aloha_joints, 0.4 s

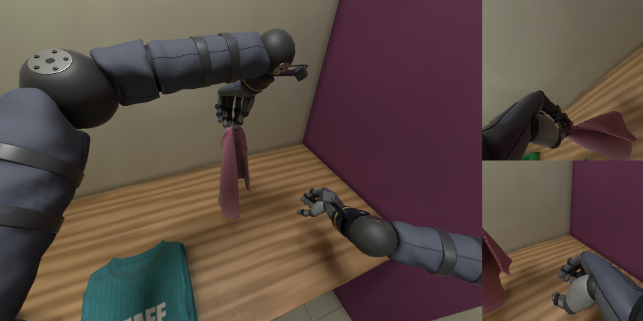R joints 56 69 -83 138 11 -62 127, 474 -187 223, 35 50 -79, 88 -47 8, 28, tips 15 26 125, 21 68 125, 4 68 125, -12 69 122, -27 71 109. L joints 113 1 -99 68 77 -104 82, 600 19 429, -12 23 -97, -89 -45 0, 0, tips 16 -36 124, 22 -51 126, 6 -50 126, -12 -47 122, -28 -49 109. Torso joints 781. Base. Head 0 41. Camera 135 0 701, 75 0 -66, 0 -100 0
[1.970, 0.025, -1.727, 1.189, 1.335, -1.817, 1.431, 0.00, 0.016, -0.036, 0.124, 0.022, -0.051, 0.126, 0.006, -0.050, 0.126, -0.012, -0.047, 0.122, -0.028, -0.049, 0.109, 0.984, 1.208, -1.442, 2.401, 0.186, -1.087, 2.209, 0.29, 0.015, 0.026, 0.125, 0.021, 0.068, 0.125, 0.004, 0.068, 0.125, -0.012, 0.069, 0.122, -0.027, 0.071, 0.109, 0.781, 0.000, 0.000, 0.000, 0.001, 0.719]

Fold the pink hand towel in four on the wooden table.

[1.970, 0.025, -1.727, 1.189, 1.336, -1.817, 1.430, 0.00, 0.020, -0.075, 0.103, 0.018, -0.025, 0.113, 0.005, -0.038, 0.119, -0.012, -0.047, 0.122, -0.028, -0.049, 0.109, 0.819, 1.018, -1.402, 2.322, -0.137, -1.169, 2.525, 0.28, 0.015, 0.025, 0.124, 0.021, 0.068, 0.125, 0.004, 0.068, 0.125, -0.012, 0.069, 0.122, -0.027, 0.071, 0.109, 0.781, 0.000, 0.000, 0.000, 0.002, 0.719]
